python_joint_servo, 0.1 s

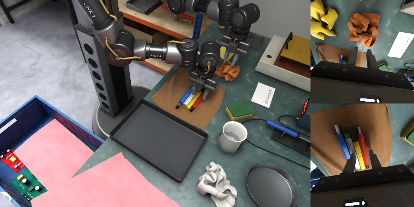R joints 14 -8 -31 78 9 -94 -67, 457 -39 39, 0 0 -100, 100 0 0, 39. L joints 15 -6 -11 90 -10 -107 -69, 495 142 109, 0 0 -100, 100 -1 0, 27. Torso joints 865. Base. Camera 637 -634 741, -35 51 -79, 83 56 0
right.servo_j([0.248, -0.138, -0.541, 1.355, 0.160, -1.642, -1.173])
right.gripper.move(0.039)
left.servo_j([0.267, -0.105, -0.187, 1.578, -0.183, -1.862, -1.197])
left.gripper.move(0.027)
torso.move(0.865)
base.move(0.000, 0.000, 0.000)

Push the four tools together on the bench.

right.servo_j([0.243, -0.137, -0.517, 1.346, 0.063, -1.624, -1.098])
